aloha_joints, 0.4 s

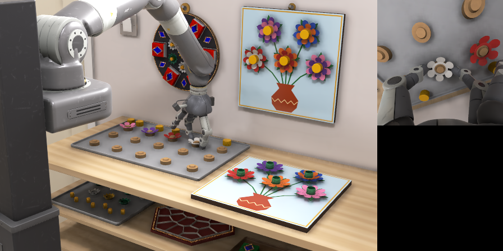R joints -15 71 -5 68 -2 47 -80, 715 146 831, 1 3 -100, 29 96 4, 56, tips 0 -41 176, 30 125 157, 0 38 178, -30 125 157. Torso joints 902. Base. Camera -680 -1134 1527, 69 65 -32, 69 -72 1
[-0.261, 1.237, -0.095, 1.189, -0.029, 0.823, -1.404, 0.37, 0.000, -0.041, 0.176, 0.030, 0.125, 0.157, 0.000, 0.038, 0.178, -0.030, 0.125, 0.157, 0.902, 0.000, 0.000, 0.000]

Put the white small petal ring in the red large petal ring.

[-0.262, 1.229, -0.095, 1.195, -0.031, 0.826, -1.404, 0.25, 0.000, -0.039, 0.176, 0.030, 0.119, 0.162, 0.000, 0.033, 0.177, -0.030, 0.120, 0.162, 0.902, 0.000, 0.000, 0.000]
